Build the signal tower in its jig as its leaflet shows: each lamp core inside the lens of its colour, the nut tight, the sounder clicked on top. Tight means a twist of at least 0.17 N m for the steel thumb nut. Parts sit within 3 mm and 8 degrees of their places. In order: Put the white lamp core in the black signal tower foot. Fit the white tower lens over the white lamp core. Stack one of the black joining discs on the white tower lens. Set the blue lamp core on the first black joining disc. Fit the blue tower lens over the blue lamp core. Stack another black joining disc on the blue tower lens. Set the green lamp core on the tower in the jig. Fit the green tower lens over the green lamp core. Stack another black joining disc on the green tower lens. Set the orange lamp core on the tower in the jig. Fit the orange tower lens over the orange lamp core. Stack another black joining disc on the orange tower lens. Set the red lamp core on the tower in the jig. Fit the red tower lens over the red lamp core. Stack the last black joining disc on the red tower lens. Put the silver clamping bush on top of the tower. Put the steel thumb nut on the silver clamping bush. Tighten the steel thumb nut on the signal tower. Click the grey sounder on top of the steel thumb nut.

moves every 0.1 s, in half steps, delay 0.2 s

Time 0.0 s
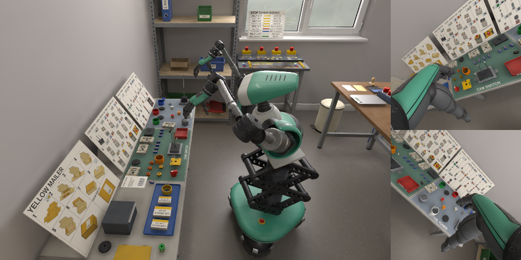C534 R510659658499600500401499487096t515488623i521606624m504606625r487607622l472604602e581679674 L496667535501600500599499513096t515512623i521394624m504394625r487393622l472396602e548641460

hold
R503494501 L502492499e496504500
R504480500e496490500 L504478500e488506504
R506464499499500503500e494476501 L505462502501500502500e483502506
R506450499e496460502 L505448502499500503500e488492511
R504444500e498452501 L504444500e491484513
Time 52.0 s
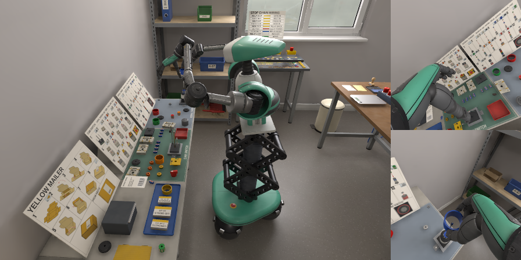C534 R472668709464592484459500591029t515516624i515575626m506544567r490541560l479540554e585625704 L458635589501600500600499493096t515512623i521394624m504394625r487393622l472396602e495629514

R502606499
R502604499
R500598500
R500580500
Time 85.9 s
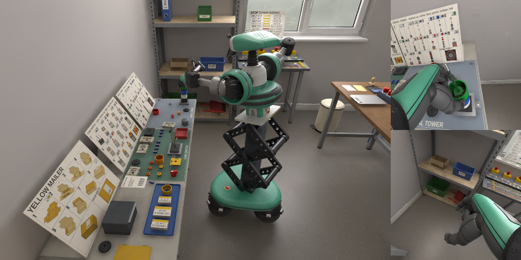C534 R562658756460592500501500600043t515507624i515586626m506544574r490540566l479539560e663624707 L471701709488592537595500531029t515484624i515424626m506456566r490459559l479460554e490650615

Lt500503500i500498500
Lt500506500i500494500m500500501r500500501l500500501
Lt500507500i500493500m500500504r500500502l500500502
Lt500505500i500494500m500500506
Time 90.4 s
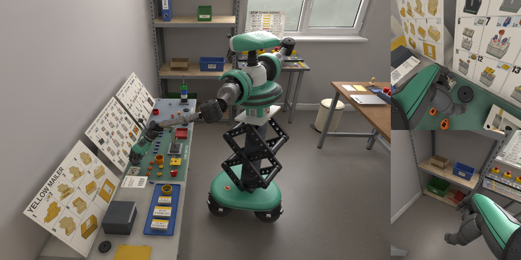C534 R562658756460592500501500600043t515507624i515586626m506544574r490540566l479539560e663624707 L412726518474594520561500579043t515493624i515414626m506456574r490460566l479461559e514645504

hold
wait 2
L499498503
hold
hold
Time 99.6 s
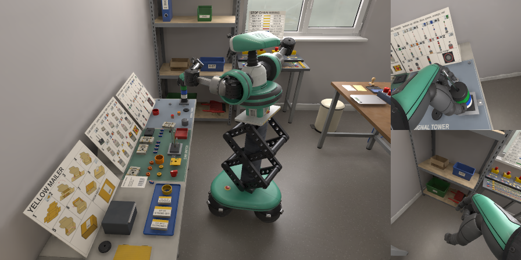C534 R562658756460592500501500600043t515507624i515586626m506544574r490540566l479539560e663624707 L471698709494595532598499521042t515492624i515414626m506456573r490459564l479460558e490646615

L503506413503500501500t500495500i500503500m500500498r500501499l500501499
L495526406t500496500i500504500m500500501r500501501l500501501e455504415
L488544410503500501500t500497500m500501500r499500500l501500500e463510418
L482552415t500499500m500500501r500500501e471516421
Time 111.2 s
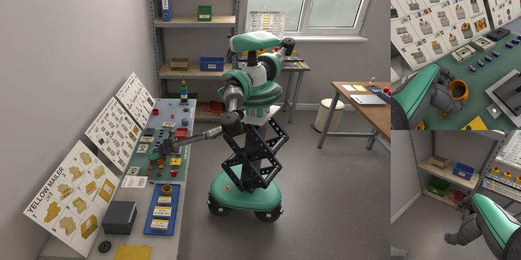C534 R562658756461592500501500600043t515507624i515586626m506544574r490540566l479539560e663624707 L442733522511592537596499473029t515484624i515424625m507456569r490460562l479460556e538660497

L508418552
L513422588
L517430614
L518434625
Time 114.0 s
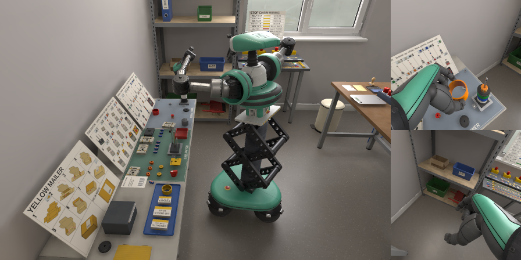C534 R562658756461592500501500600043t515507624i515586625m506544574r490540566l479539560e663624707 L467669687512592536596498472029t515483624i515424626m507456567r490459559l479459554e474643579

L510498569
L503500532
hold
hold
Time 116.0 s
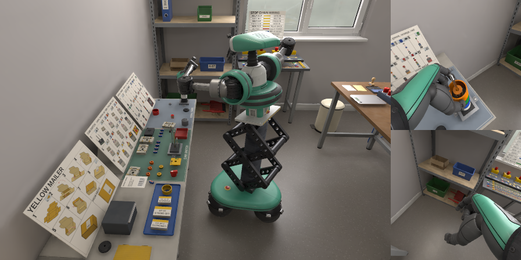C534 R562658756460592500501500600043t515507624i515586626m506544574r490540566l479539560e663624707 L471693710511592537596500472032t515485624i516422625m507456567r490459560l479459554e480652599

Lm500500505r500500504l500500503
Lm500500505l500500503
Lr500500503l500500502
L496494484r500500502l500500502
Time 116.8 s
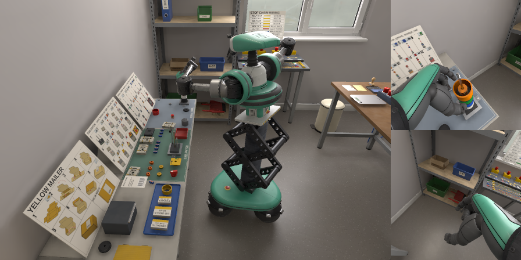C534 R562658756460592500501500600043t515507624i515586625m506544574r490540566l479539560e663624707 L470692705511592537596500472043t515492624i515414625m506456574r490460565l478459558e479652596

L420466404499488498500l500501501e484482412
L411468404497486499500e491486415
L407466404497486499500e495486420
L408466403500486500500e499488422
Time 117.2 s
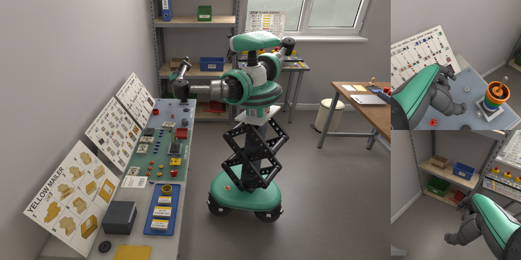C534 R562658756460592500500500600043t515507624i515586625m506544574r490540566l479539560e663624707 L458687688509592538597500477043t515492624i515414625m506456574r490460566l479461560e474649578

L407466404500486500500e503488427
L409464405500486500500e506488436
L409466405499486498500e509488442
L409466405500486500500e509490446
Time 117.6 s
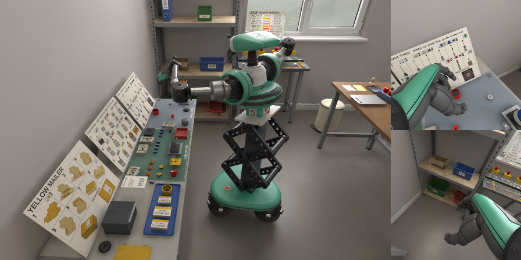C534 R562658756460592500501500600043t515507624i515586625m506544574r490540566l479539560e663624707 L437679667505592538599500488043t515492624i515414625m506456574r490460566l478461560e474647562

L407464404500486500500e509490455
L408466403498486501500e510492462
L409464405500486500500e508490471
L409466405500486500500e507490479
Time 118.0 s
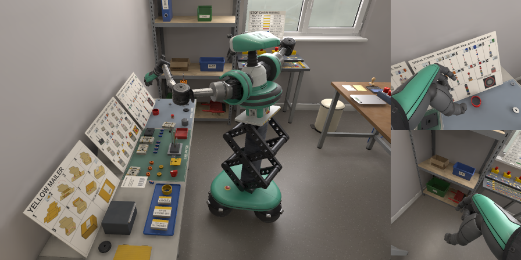C534 R562658756461592500501500600043t515507624i515586625m506544574r490540566l479539560e663624707 L418672647502592539600499498043t515492624i515414625m506456574r490460566l478461560e476645551

L409466405500486500500e504490487
L418470414500488500500e503490492
L432476427500490500500e501492497
L453484452498492501500
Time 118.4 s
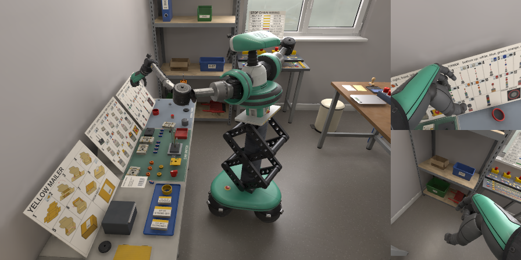C534 R562658756460592500501500600043t515507624i515586626m506544574r490540566l479539560e663624707 L399665628498592539600499507043t515492624i515414625m506456574r490460566l478461560e477643547

L478488478
L496496496
L500498500501500502500
hold
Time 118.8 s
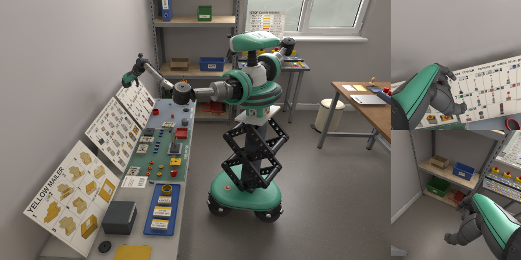C534 R562658756461592500501500600043t515507624i515586626m506544574r490540566l479539560e663624707 L391662620496592538599499511043t515492624i515414625m506456574r490460566l478461560e477641547

hold
hold
B499503502
B498508506
L501500497 B496514510
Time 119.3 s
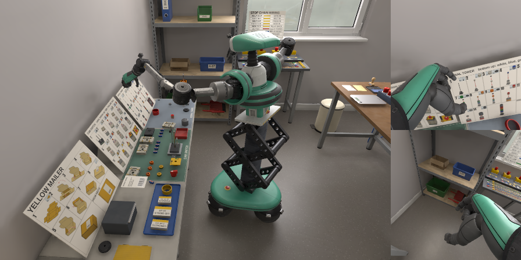C534 R562658756461592500501500600043t515507624i515586626m506544574r490540566l479539560e663624707 L391662620496592538599500511043t515492624i515414625m506456574r490460566l478461560e477642547

B495520515
B493527519
B492532524
B490537527
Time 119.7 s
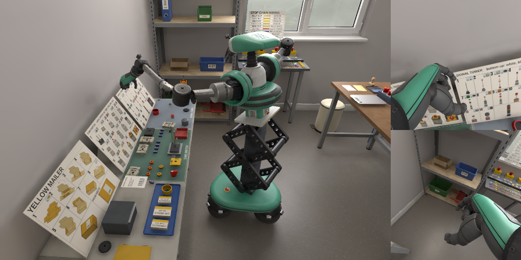C534 R556658751460592499498500600043t515507624i515586625m506544574r490540566l479539560e659624704 L389662611495592538599500514043t515492624i515414625m506456574r490460566l478461560e477642539

B489542531
B488547534
B486550538
B485553540
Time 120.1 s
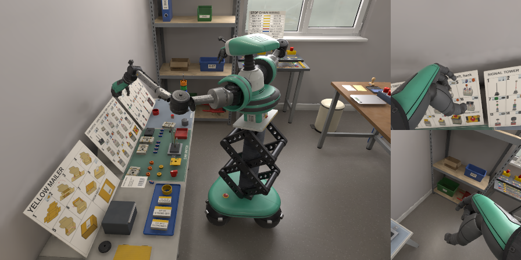C534 R542658737461592497492500600043t515507624i515586626m506544574r490540566l479539560e645624695 L384662586492592538598500520043t515492624i515414625m506456574r490460566l478461560e476642517

B484556542
B484558543
B483559544
B483560545
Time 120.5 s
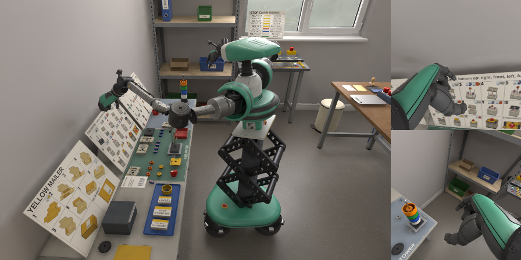C534 R517658707461592492480500598043t515507624i515586625m506544574r490540566l479539560e626624680 L378663539488592537595500531043t515492624i515414625m506456574r490460566l478461560e477642484

B483560545
B484560544
B484558543
B484556542
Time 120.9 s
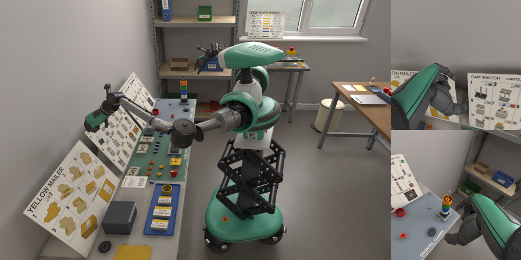C534 R495658673463592487468500595043t515507624i515586625m506544574r490540566l479539560e607624661 L378663489484592535590500543043t515492624i515414625m506456574r490460566l478461560e484642448

B485554540
B486551538
B487547535
B488542532
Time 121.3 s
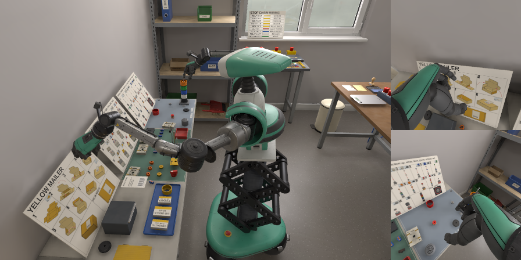C534 R480658644464592484458500591043t515507624i515586626m506544574r490540566l479539560e591624640 L383663448480592533585500552043t515492624i515414625m506456574r490460566l478461560e494642414

B490538528
B492533524
B494527520
B495521516
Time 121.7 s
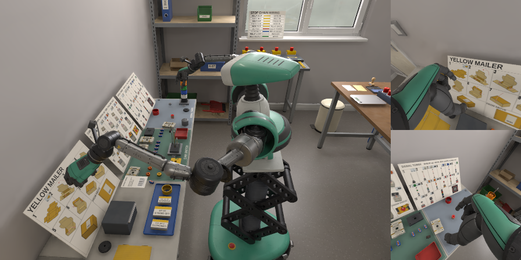C534 R469658612466592480449500586043t515507624i515586626m506544574r490540566l479539560e580624623 L393663407477592531579500561043t515492624i515414625m506456574r490460566l478461560e504642389

B496515511
B497510506
hold
hold
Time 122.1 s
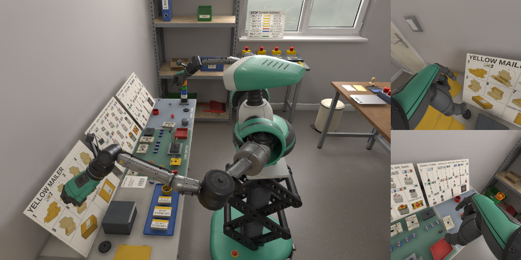C534 R464658597467592479445500583043t515507624i515586626m506544574r490540566l479539560e576624614 L398663389475592530576500564043t515492624i515414625m506456574r490460566l478461560e511642377

hold
hold
hold
hold
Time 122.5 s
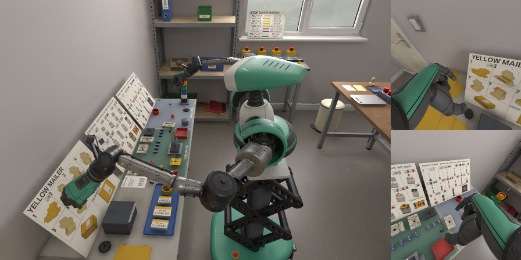C534 R464658597467592478444500583043t515507624i515586625m506544574r490540566l479539560e575624613 L399662388475592529576500565043t515492624i515414625m506456574r490460566l478461560e511642375

L504526500500502500500
L505558502
L508594498500504500500
L510610497500504500500
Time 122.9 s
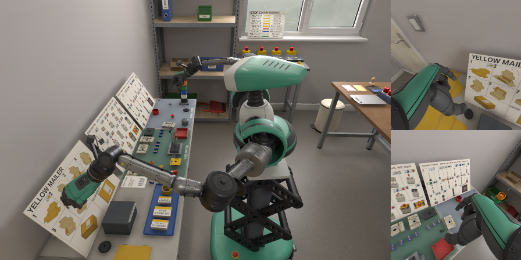C534 R464658596467592478444500583043t515507624i515586625m506544574r490540566l479539560e575624613 L399664388475592529576500564043t515492624i515414625m506456574r490460566l478461560e512642375

L513622498500506500500
L513624500500506500500
L513626500500506500500e516524492
L513624498502506499500
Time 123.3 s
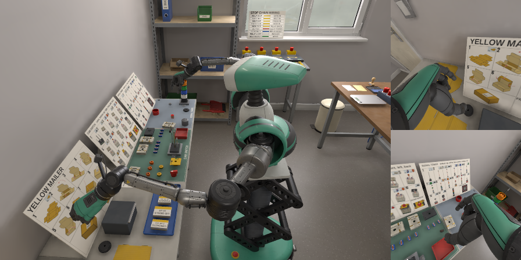C534 R464658596467592478444500583043t515507624i515586626m506544574r490540566l479539560e575624613 L401685388476592530578500562043t515492624i515414625m506456574r490460566l478461560e516648372

L511622499503506501500
L511620499501504502500
L508602498500504500500
L506576499
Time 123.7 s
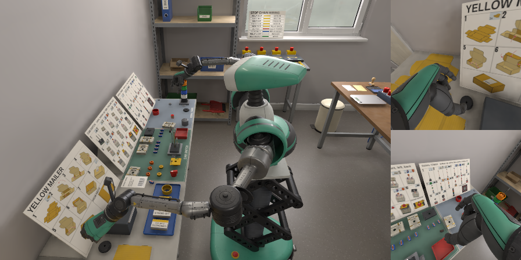C534 R464658597467592478444500583043t515507624i515586625m506544574r490540566l479539560e575624613 L404710388478592532581499559043t515492624i515414625m506456574r490460566l478461560e518654371

L502540499
hold
L500500500
hold
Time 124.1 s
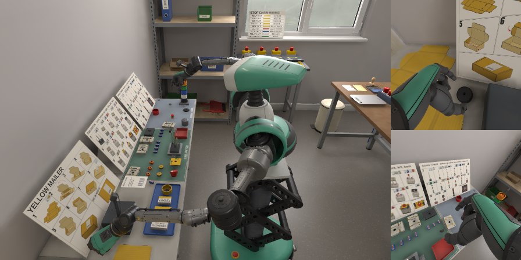C534 R464658596467592478444500583043t515507624i515586625m506544574r490540566l479539560e575624613 L405726388479592532582499557043t515492624i515414625m506456574r490460566l478461560e517659373

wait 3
L501498497
hold
hold
L500498500
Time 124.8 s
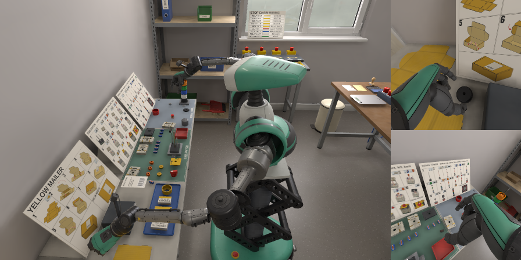C534 R464658596467592478444500583043t515507624i515586625m506544574r490540566l479539560e575624613 L405727388479592532582499557043t515492624i515414625m506456574r490460566l478461560e517659373

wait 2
L494522510
L489544519
L491556518e480516519
L495546507
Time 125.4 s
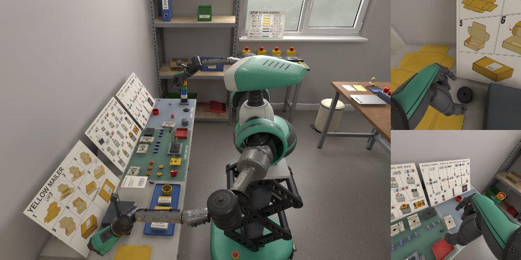C534 R464658596467592478444500583043t515507624i515586625m506544574r490540566l479539560e575624613 L405727388478592532582500557043t515492624i515414625m506456574r490460566l478461560e517659373

L498526501
L501510502
Li499500500
hold
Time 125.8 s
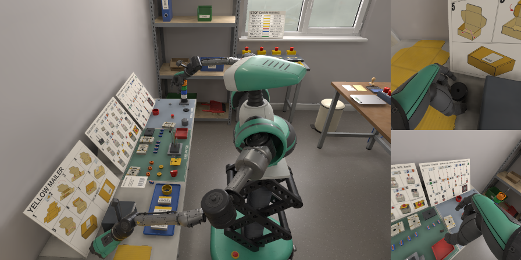C534 R464658596467592478444500583043t515507624i515586625m506544574r490540566l479539560e575624613 L403737390479592532582499557043t515492624i515414625m506456574r490460566l478461560e513662376

Li499501500
Li500501500
Lt500497500i500503500
Lt500491500i500508500
Lt500488500i500512500
Lt500499500i500501500
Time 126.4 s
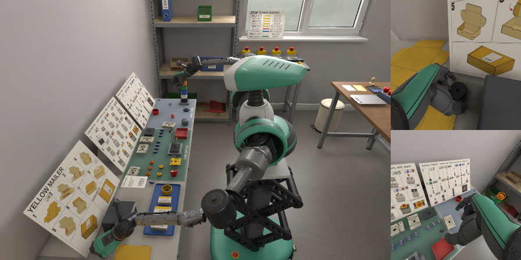C534 R464658596467592478444500583043t515507624i515586625m506544574r490540566l479539560e575624613 L403737390478592532582500557042t515492624i515414625m506456574r490460566l478461560e513662376

Lt500497500i500503500m500500498r500500498l501500498
Lt500498500i500503500m500500497r500500497
Lt500496500m500500497l501500497
Lt500497500m500500497r500500497
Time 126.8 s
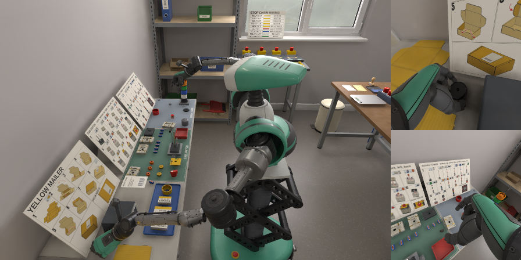C534 R464658597467592478444500583043t515507624i515586625m506544574r490540566l479539560e575624613 L404736391478592532582500557032t515485624i515420625m506456573r490460565l479461559e513662376

L502502499500500500500t500496500i500504500l500499498
Lm500500498
Li501505500r499499499
L500494500
L500482500t499496499i500505499
